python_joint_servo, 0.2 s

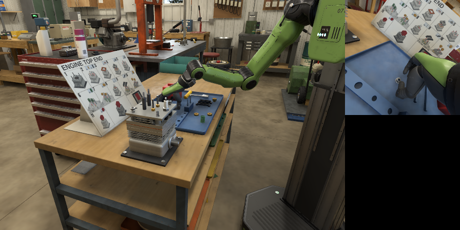R joints 15 23 94 -76 35, 562 -356 843, 5 -3 -100, 83 -56 6, 15, tips 17 25 106, 17 66 108, 6 43 74, -10 40 66. Torso joints 716. Base. Camera 900 505 1240, -35 -84 -42, -92 38 -1
arm.servo_j([0.269, 0.394, 1.644, -1.326, 0.607])
arm.gripper.move(0.015)
arm.move_thumb(0.017, 0.025, 0.106)
arm.move_index(0.017, 0.066, 0.108)
arm.move_middle(0.006, 0.043, 0.074)
arm.move_ring(-0.010, 0.040, 0.066)
torso.move(0.716)
base.move(0.000, 0.000, 0.000)

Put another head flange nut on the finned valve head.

arm.gripper.move(0.013)
arm.move_thumb(0.018, 0.027, 0.107)
arm.move_index(0.017, 0.063, 0.107)
arm.move_ring(-0.011, 0.040, 0.066)
